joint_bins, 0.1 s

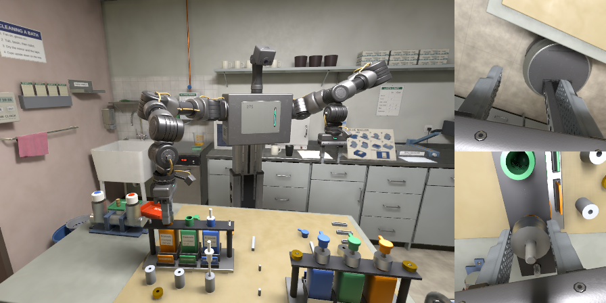R joints 100 46 -116 72 -74 12 36, 579 -468 169, 0 0 -100, 99 -17 0, 37. L joints 123 35 -119 135 -65 13 -4, 398 236 262, 0 0 -100, -18 -98 0, 60. Torso joints 834. Base. Camera 1252 -407 553, -95 19 -25, 20 98 0

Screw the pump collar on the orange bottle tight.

125 129 135 127 124 125 168 67 128 128 128 128 128 128 128 139 128 128 128 128
